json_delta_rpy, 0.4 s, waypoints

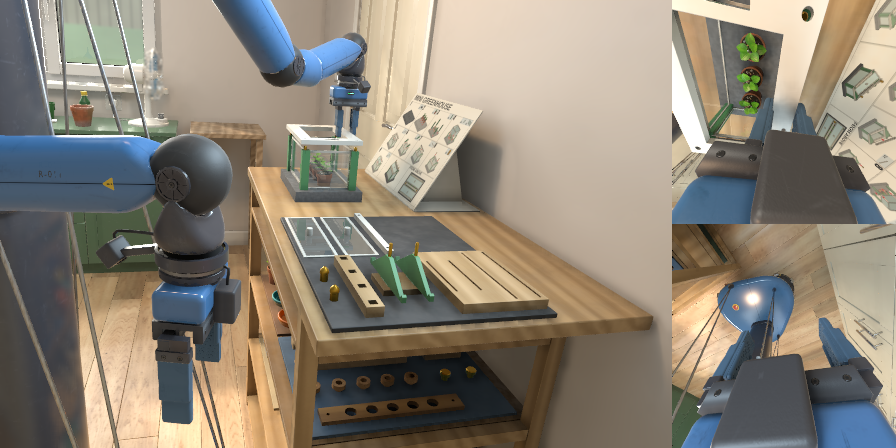R 225 -234 45, 0 0 -100, 0 -100 0, 94. L 345 739 164, 1 0 -100, 96 30 1, 30. Base. Camera 374 -694 393, -2 94 -33, 100 5 8

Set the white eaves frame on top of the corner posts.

{"right": {"position": {"x": 0.0, "y": -0.2, "z": -0.1}}, "left": {"position": {"x": -0.3, "y": 0.0, "z": -8.8}, "rotation": {"roll": -0.3, "pitch": 0.6, "yaw": 0.0}, "grip": 0.01}, "base": {"forward": -0.1, "left": 0.1, "turn_left": 0.0}}
